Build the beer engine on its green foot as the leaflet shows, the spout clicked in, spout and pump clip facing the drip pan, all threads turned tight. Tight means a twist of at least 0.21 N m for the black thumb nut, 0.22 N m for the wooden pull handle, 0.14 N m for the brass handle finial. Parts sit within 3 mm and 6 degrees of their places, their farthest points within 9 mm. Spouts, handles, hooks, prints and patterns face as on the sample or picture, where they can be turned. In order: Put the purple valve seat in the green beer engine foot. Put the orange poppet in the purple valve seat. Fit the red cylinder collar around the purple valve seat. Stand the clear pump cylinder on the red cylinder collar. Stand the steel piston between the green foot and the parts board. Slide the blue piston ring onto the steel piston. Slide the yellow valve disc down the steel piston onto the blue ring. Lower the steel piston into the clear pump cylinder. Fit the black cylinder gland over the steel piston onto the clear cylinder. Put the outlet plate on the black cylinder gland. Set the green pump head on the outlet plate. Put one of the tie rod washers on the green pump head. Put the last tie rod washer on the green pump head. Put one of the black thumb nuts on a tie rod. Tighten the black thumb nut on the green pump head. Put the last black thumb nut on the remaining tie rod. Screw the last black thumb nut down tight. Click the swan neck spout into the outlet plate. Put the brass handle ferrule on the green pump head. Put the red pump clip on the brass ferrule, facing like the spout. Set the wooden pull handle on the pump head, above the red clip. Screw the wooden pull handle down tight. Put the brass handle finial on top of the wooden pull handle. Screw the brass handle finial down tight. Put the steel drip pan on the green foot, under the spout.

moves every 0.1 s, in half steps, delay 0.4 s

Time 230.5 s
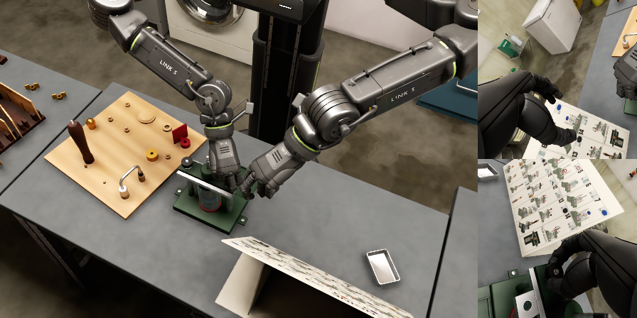C554 R500703385500600500520500402017t507525603i520553604m510557605r492536547l482535542e436631448 L517665357500600500592500540050t512492604i520430606m505429605r492466556l482467550e603603397

Rt510520493i498492497m498488495
Rt499500500i500499500m500499500
Rt499499500i500501500m501501500
Rt500499500i500501500m501501500
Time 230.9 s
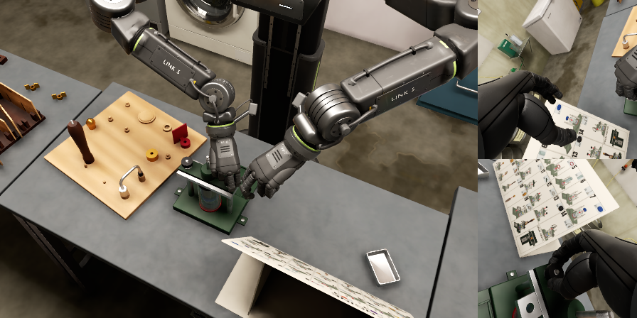C554 R500703385501600500519499402017t508525603i520553605m507558605r492536547l482535542e436631448 L517665357500600500592500540050t512492604i520430606m505429605r492466556l482467550e603603397

Rt501499500i499502500m500501500
Rt501498500i499502500m500502500
Rt502490500i499508500m499507500r500500502l500499503
Rt504491501i499509500m498505500r500499503l500499502
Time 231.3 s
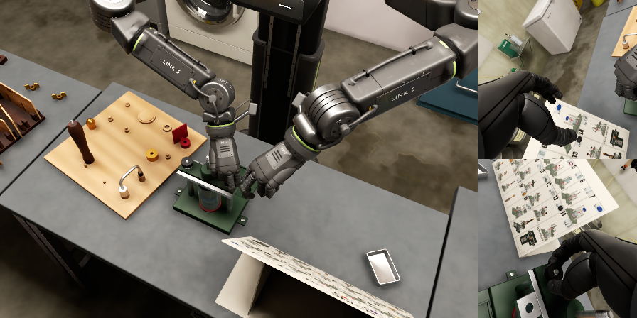C554 R500703385501600500518499402022t507523604i521555605m508560606r492536547l482535542e436631448 L516665357500600500592500540050t512492604i520430606m505429605r492466556l482467550e603603397

Rt504494501i499507500m498502500r500498506l501498505
R501500503i500501500m499499500l500499502
R499490502t502500500r500500503l501498503
R498470499500498500500t501501500r500500502l501499502
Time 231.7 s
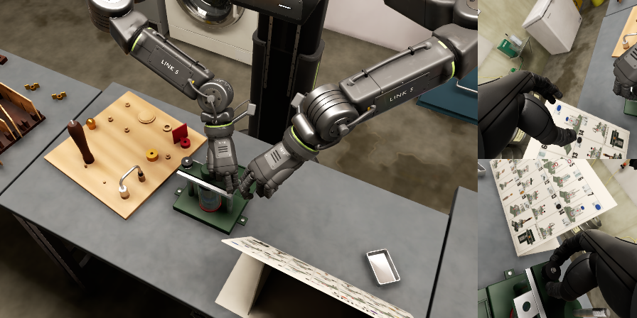C554 R499703385500600500517500401033t508517604i520561605m507564606r492536548l481535544e436631448 L516665357500600500592500540050t512492604i520430606m505429605r492466556l482467550e603603397

R488444492500490500500t501503500m500498500r500500503l501500503
R473424479500480500500t501511498i500496499m499495498r500500501l500501501
R453422470500470500500t501505499i500497499m499497499r500500501l500501501
R434434469500462500500t500498500i500499500m500501500l500500501
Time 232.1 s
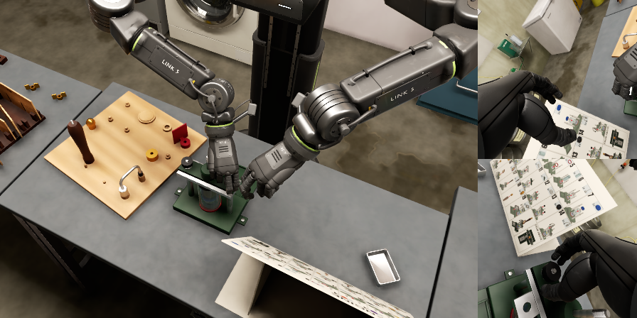C554 R499701385500600500518500402038t512514604i520564605m506565606r492534553l482532548e436630448 L516665357500600500592500540050t512492604i520430606m505429605r492466556l482467550e603603397

R415466477500460500500i500501501
R401502489500460500500
R392532503500460500500
R388548517498462499500
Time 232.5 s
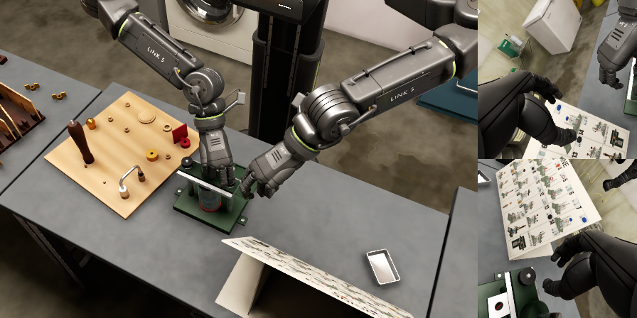C554 R493689380500600500533500405029t513520604i520562605m505561605r492534555l482533550e432621450 L516665357500600500592500540050t512492604i520430606m505429605r492466556l482467550e603603397

R389554525498466499500
R388556534500468500500
R391556539500470500500e467560552
R392556543500472500500e471554552
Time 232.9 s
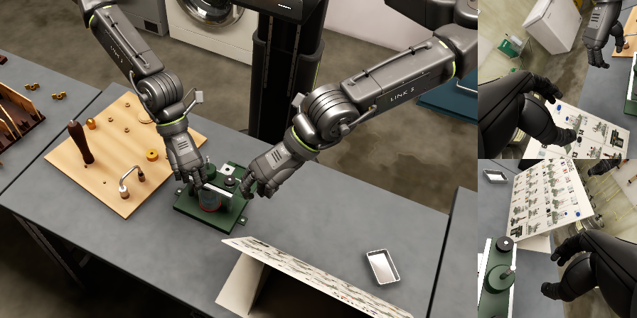C554 R475692379500600500554500416034t513516604i520563606m505563605r492534555l482533550e424623457 L516665357500600500592500540050t512492604i520430606m505429605r492466556l482467550e603603397

R393556546500476500500
R394556548499476502500
R398554549499478502500
R403554549497478501500
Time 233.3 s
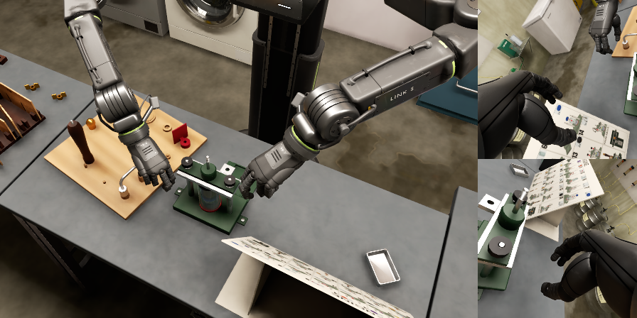C554 R456702385501600500568500427034t513516604i520563606m505563605r492534555l482533550e417633467 L516665357500600500592500540050t512492604i520430606m505429605r492466556l482467550e603603397

R417552543500482500500
R439548533500488500500
R464536522
R484520512499496502500
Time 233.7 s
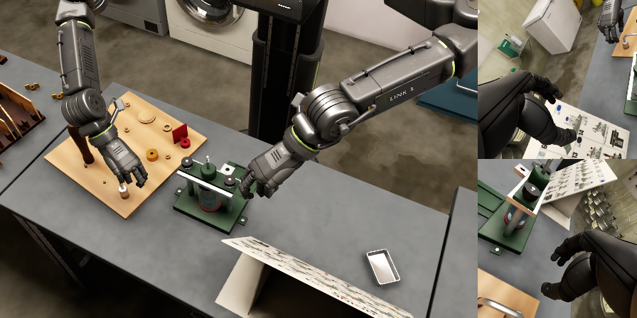C554 R440711392500600500576500435034t513516604i520563606m505563605r492534555l482533550e414639473 L516665357500600500592500540050t512492604i520430606m505429605r492466556l482467550e603603397

hold
hold
hold
hold
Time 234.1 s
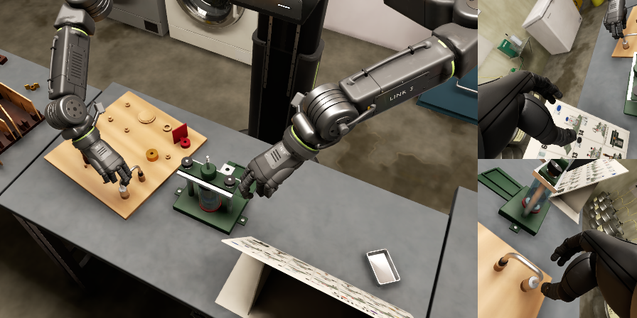C554 R430718397501600500580499441034t513516604i520563606m505563605r492534555l482533550e414645476 L516665357500600500592500540050t512492604i520430606m505429605r492466556l482467550e603603397

hold
R502498501
hold
R502498501
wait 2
R501520503e511508487
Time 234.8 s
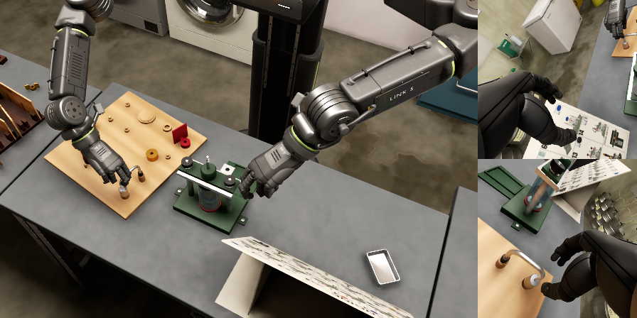C554 R430719397500600500581500441034t513516604i520563606m505563605r492534555l482533550e414646476 L516665357500600500592500540050t512492604i520430606m505429605r492466556l482467550e603603397

R502542501
R502564501
R501570503
R501562504500502500500
R501544504
R501524503
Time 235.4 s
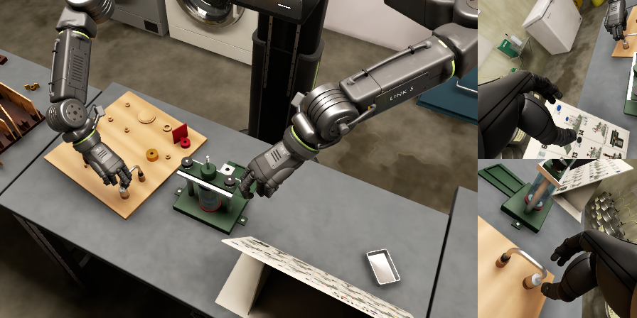C554 R430722397500600500581500441034t513516604i520563606m505563605r492534555l482533550e416647475 L516665357500600500592500540050t512492604i520430606m505429605r492466556l482467550e603603397

hold
R501502503
Rt500503500i500497500m500498500
Rt500505500i500494500m500495500
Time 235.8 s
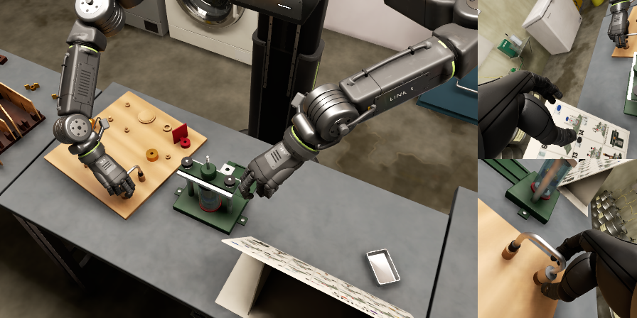C554 R430733397500600500580500441034t513516604i520563606m505563605r492534555l482533550e422654472 L516665357500600500592500540050t512492604i520430606m505429605r492466556l482467550e603603397

hold
Rt500504500i500494500m500495500
Rt500503500i500494500m500495500
Rt500503500i500494500m500495500
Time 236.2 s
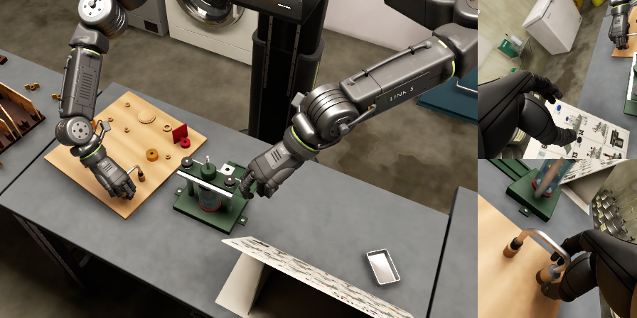C554 R430734396500600500580500441033t513517604i520562606m505563605r492534555l482533550e422655472 L516665357500600500592500540050t512492604i520430606m505429605r492466556l482467550e603603397

Rt500503500i500494500m500495500
Rt500499500i500499499m500495500
Rm500495500
Rt500506499i499495499m500498499
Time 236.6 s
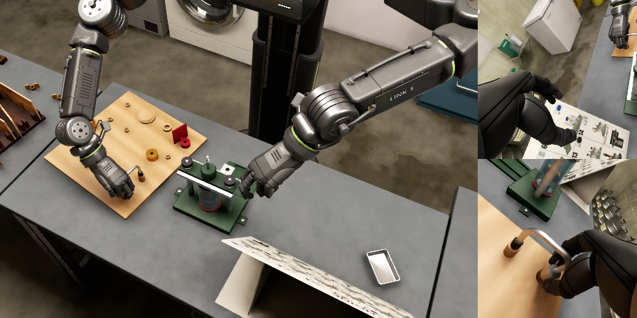C554 R430734397500600500580500441021t513522604i520554606m505556605r492534555l482533550e422655472 L516665357500600500592500540050t512492604i520430606m505429605r492466556l482467550e603603397

Rt501516496i498490498m499496497r500500498l500500498
Rt502520494i498489497m499494496
R501496503r500500497l501500498
R501486503i498489496m500492497l501501498
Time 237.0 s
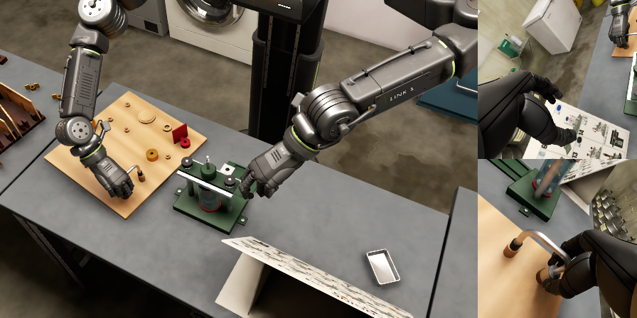C554 R430734396500600500580500441018t513521604i520552605m505551606r492534555l482533550e422655472 L516665357500600500592500540050t512492604i520430606m505429605r492466556l482467550e603603397

R503472503r500500498
R508450507t502518494i498488496r500500498l500500498
R521428513500498500500t502519494r500500498l500500498e459452523
R546416525500496500500t502520493i498487495m500491496r500500498
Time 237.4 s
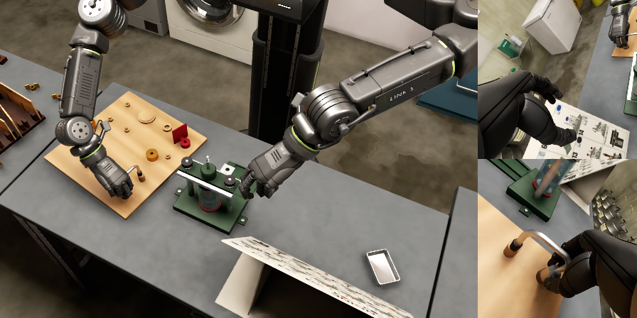C554 R430734397500600500580500441014t512524604i520550606m505552605r492534553l482533548e422655472 L516665357500600500592500540050t512492604i520430606m505429605r492466556l482467550e603603397

R571412535500494500500t503523492i498486495m500490496r500500498l500500498
R590412541501494498500t503525491i497486494m500489495r500500498
R599412540501492498500r500501498l500501498
R601412532501492498500m499489495e482444505
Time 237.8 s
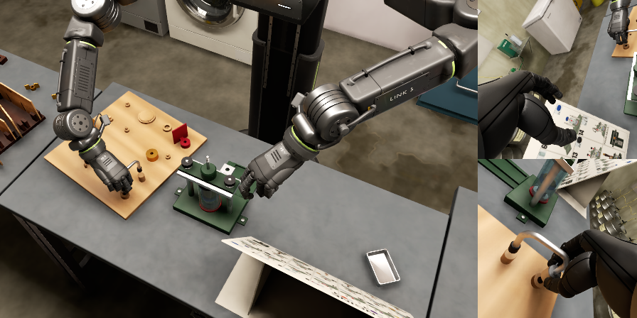C554 R431727397500600500581500441014t512524604i520550606m505551605r492534551l482533546e417650475 L516665357500600500592500540050t512492604i520430606m505429605r492466556l482467550e603603397

R603414525501492498500t505525490
R606416517501492498500
R608418511501492498500r499501499l500501500
R613424500501492498500
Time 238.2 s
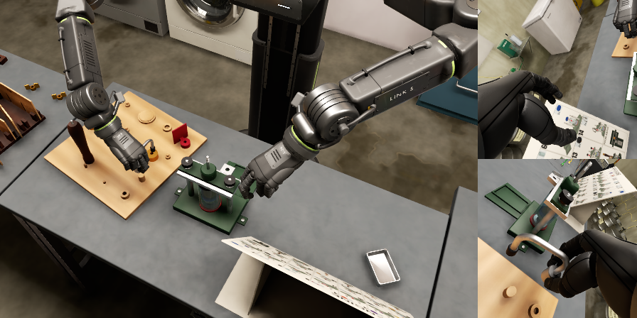C554 R446711404499600500583500444014t511524604i520549606m506551605r492534548l482534543e409637481 L516665357500600500592500540050t512492604i520430606m505429605r492466556l482467550e603603397

R618436492500492500500e531466436
R622460480500490500500e546478420
R623486470500490500500e560492412
R617516462501492498500e570516413
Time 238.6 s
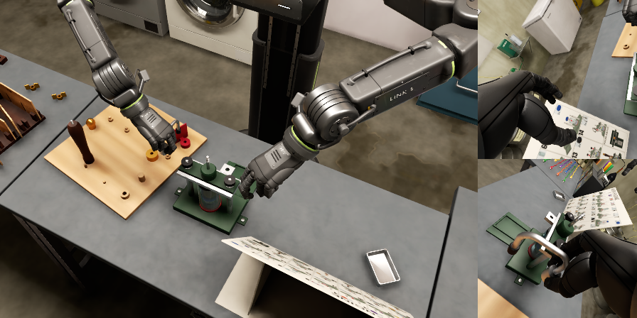C554 R465696406500600499585500448014t512524604i520550606m506551605r492535547l482535543e409629477 L516665357500600500592500540050t512492604i520430606m505429605r492466556l482467550e603603397

R605538460501492498500e574528421
R575550469
R545550483
R519534493
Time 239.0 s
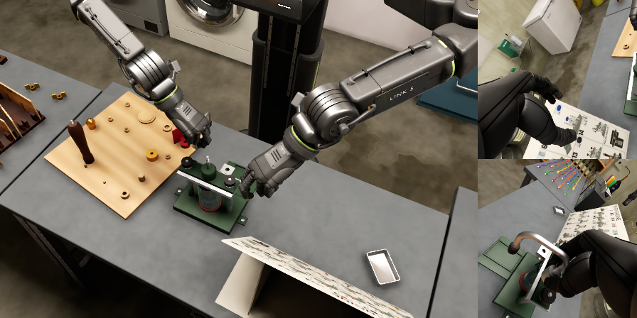C554 R483690403499600500588500452014t512524604i520550606m506551605r491535547l482535543e415626467 L516665357500600500592500540050t512492604i520430606m505429605r492466556l482467550e603603397

R506518500
hold
hold
Rt504524491i498485494r500501500
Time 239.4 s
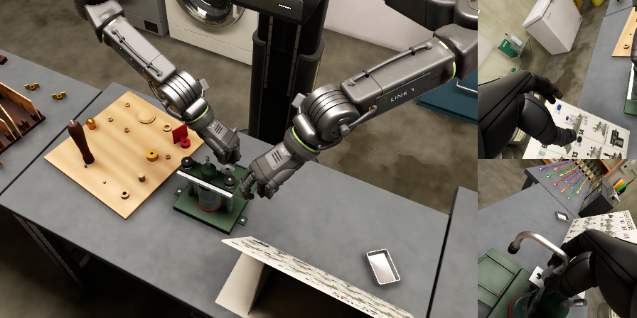C554 R497698397500600501589500455014t512524604i520550606m506551605r491535547l482535543e426631456 L516665357500600500592500540050t512492604i520430606m505429605r492466556l482467550e603603397

hold
hold
hold
R497498503
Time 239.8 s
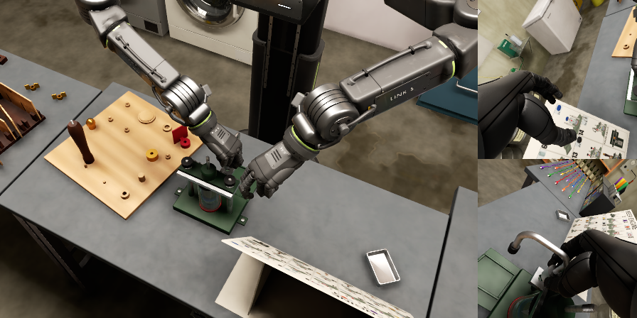C554 R498700396500600500589500455014t512524604i520550606m506551605r491535547l482535543e427633455 L516665357500600500592500540050t512492604i520430606m505429605r492466556l482467550e603603397

hold
hold
R499498504
hold
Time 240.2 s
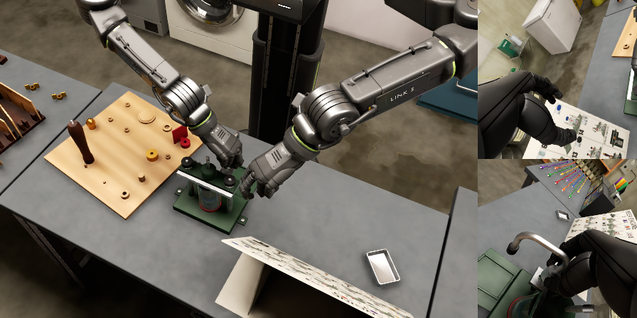C554 R498700396500600500589500455013t513524604i522549606m506551605r491536547l482535543e427633455 L516665357500600500592500540050t512492604i520430606m505429605r492466556l482467550e603603397

hold
R499500502506510496500
R499502502513518494500
R499504502513518494500
R501506503t505524491i496485494m499490496
R501506504
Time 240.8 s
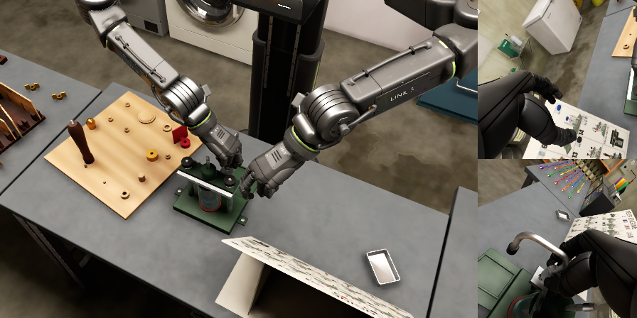C554 R498700396501600501589500454013t512524604i522549606m506551605r491536547l482535543e427633455 L516665357500600500592500540050t512492604i520430606m505429605r492466556l482467550e603603397

R499508504
R499508504
R499508502
Ri495485493
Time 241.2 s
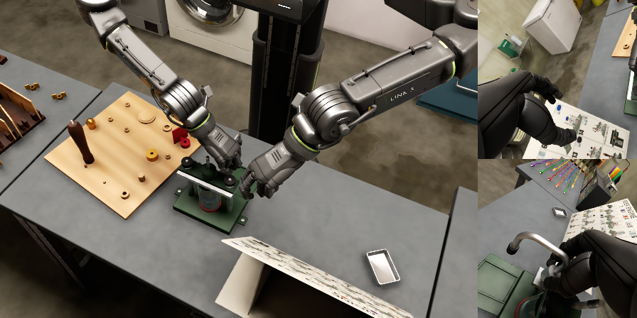C554 R498702397504600506585500447013t513524604i522549606m505551605r491536547l482535543e427634455 L516665357500600500592500540050t512492604i520430606m505429605r492466556l482467550e603603397

hold
R499506504
hold
hold
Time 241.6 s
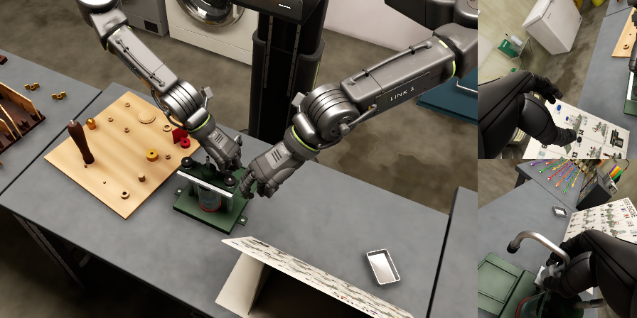C554 R498702396504600506585500447013t513524604i522549606m505551605r491536547l482535543e427634455 L516665357500600500592500540050t512492604i520430606m505429605r492466556l482467550e603603397

R501496504
R501486504
hold
hold
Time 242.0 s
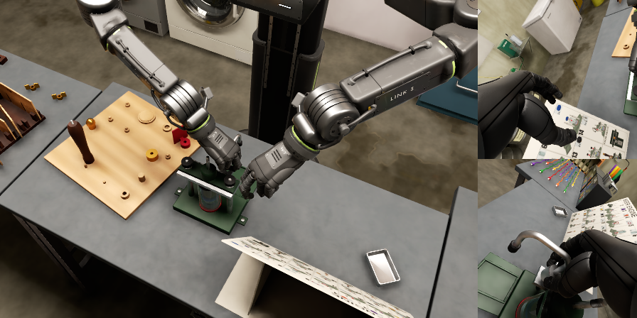C554 R498702396504600506585500447013t513524604i521549605m505551605r491536547l482535543e427635455 L516665357500600500592500540050t512492604i520430606m505429605r492466556l482467550e603603397

R499494504
hold
hold
Ri495484493
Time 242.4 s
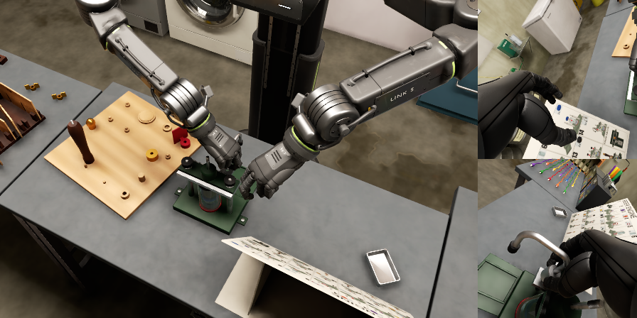C554 R498701396504600506585500447013t513524604i521549605m505551605r491536547l482535543e427634456 L516665357500600500592500540050t512492604i520430606m505429605r492466556l482467550e603603397

R499498502498498499500
R499500502497494501500
R500500500497494501500
R499504502t501525491m500493497
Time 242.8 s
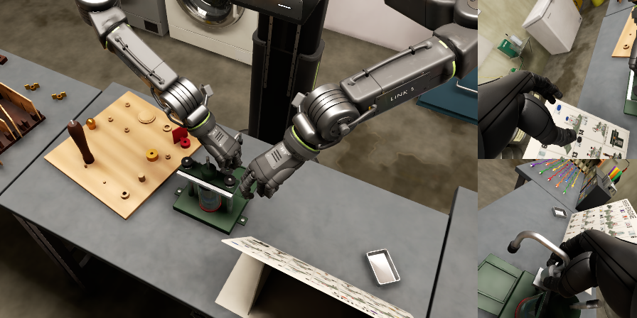C554 R498701397504600506585500447014t513524604i520549605m505551605r491536547l482535543e427634456 L516665357500600500592500540050t512492604i520430606m505429605r492466556l482467550e603603397

R501506503
R501506504t499525490i501483493
R501508504
R499508504
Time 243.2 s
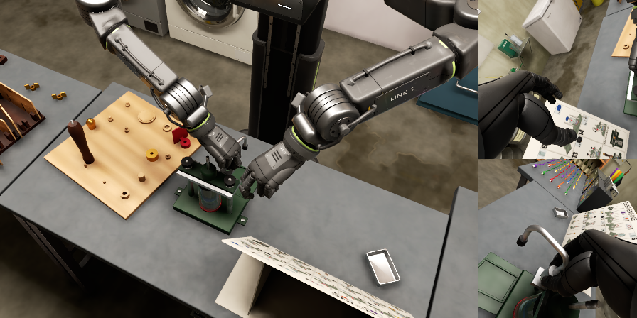C554 R498701396503600505586500450014t516523605i516550606m505550605r491536547l482535543e427634455 L516665357500600500592500540050t512492604i520430606m505429605r492466556l482467550e603603397

R499508502
Rt502524491m500490496
hold
hold
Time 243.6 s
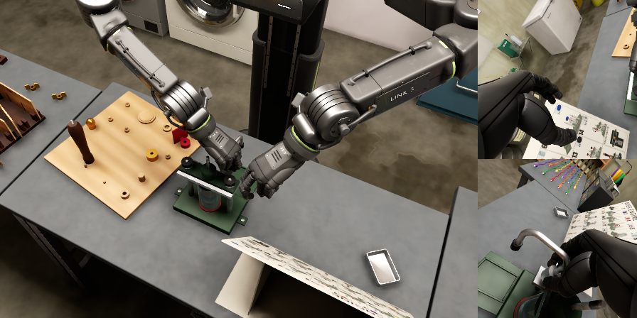C554 R498702396503600505586500450013t513524604i521549606m505551605r491536547l482535543e428635455 L516665357500600500592500540050t512492604i520430606m505429605r492466556l482467550e603603397

R499498504497502501500t505525490i496484493m499488495
R501498504496506501500t505527489i496483492m499487494e498490499
R500500506496508501500t506527489
R500500506496508501500
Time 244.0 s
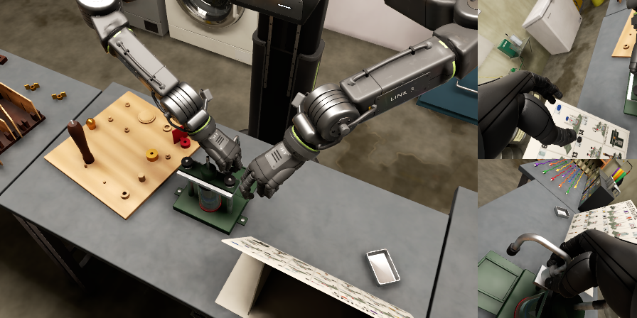C554 R498703396503600505586500450013t511525604i521549605m506552606r491536547l482535543e428636455 L516665357500600500592500540050t512492604i520430606m505429605r492466556l482467550e603603397

R499504504496506501500
R499508504t507527488m498486493
R499512504
R497516503
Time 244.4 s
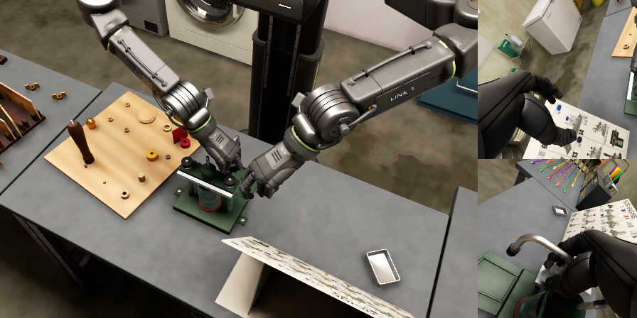C554 R498704397503600503584499447011t511525604i524544604m506552606r491536547l482535543e427634456 L516665357500600500592500540050t512492604i520430606m505429605r492466556l482467550e603603397

R497518503
R495520503t507526489i492487493
R496522501
R496522501t504526489i493492497
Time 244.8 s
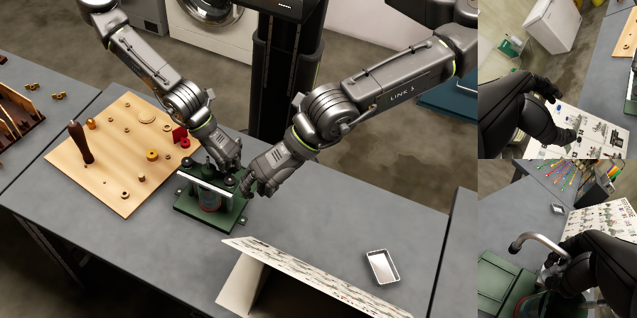C554 R498704397503600501584498445010t512525604i524544604m504552605r491536547l482535543e427634456 L516665357500600500592500540050t512492604i520430606m505429605r492466556l482467550e603603397

R496522501
hold
Ri496488494
hold
